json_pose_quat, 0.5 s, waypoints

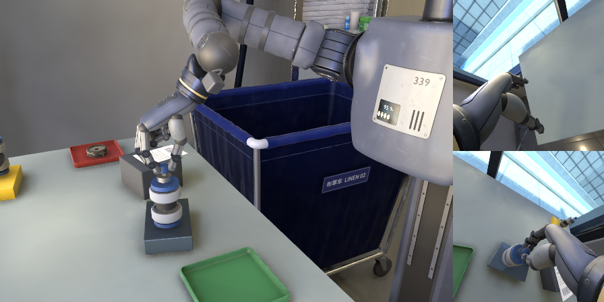R 524 -190 162, 0 0 -100, 92 -40 0, 11, tips 15 34 124, 23 59 125, 6 60 125, -11 42 56, -22 42 50. L 466 362 229, 0 0 -100, -100 0 0, 96, tips 15 12 123, 21 -106 124, 4 -106 125, -13 -107 122, -28 -104 102. Base. Camera 764 430 465, -48 -79 -39, -85 52 -1
{"right": {"position": [0.524, -0.190, 0.162], "rotation": [0.001, 0.837, 0.547, -0.001], "gripper": 0.011, "thumb": [0.015, 0.034, 0.124], "index": [0.023, 0.059, 0.125], "middle": [0.006, 0.060, 0.125], "ring": [-0.011, 0.042, 0.056], "little": [-0.022, 0.042, 0.050]}, "left": {"position": [0.466, 0.362, 0.229], "rotation": [0.000, 0.707, -0.707, 0.000], "gripper": 0.096, "thumb": [0.015, 0.012, 0.123], "index": [0.021, -0.106, 0.124], "middle": [0.004, -0.106, 0.125], "ring": [-0.013, -0.107, 0.122], "little": [-0.028, -0.104, 0.102]}, "base": [0.000, 0.000, 0.000]}

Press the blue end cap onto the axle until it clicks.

{"right": {"gripper": 0.022, "thumb": [0.014, 0.029, 0.124], "index": [0.024, 0.064, 0.125], "middle": [0.006, 0.065, 0.125], "ring": [-0.010, 0.042, 0.056], "little": [-0.021, 0.042, 0.051]}, "left": {"position": [0.466, 0.363, 0.229]}}
